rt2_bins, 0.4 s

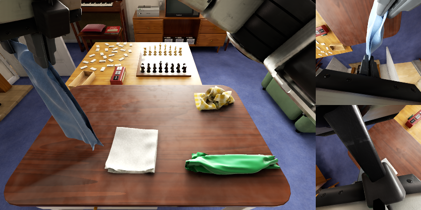R 356 199 1153, 17 42 -89, 88 -47 -5, 3. L 411 297 1153, 13 33 -93, -88 48 5, 3. Base. Head 0 46. Camera 121 0 1277, 70 0 -72, 0 -100 0

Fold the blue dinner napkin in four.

0 115 128 125 128 127 175 245 96 136 125 127 128 176 245 128 128 128 128 128
